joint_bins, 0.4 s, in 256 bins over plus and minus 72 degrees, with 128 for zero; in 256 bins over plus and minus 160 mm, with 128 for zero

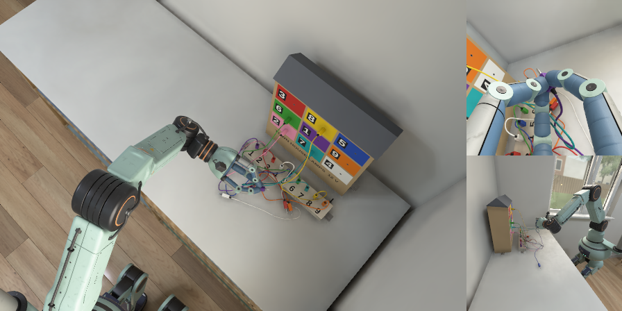R joints -8 31 91 -78 85 -80, 530 -165 193, 6 -97 -24, -56 16 -81, 0, tips 0 -3 144, 11 4 146, -10 2 146. Torso joints 166. Base. Camera 191 -310 1284, 32 21 -92, 58 -81 1

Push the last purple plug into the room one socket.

134 123 140 93 105 103 16 128 128 128 128 128 128 128 128 128 128 128 128 128
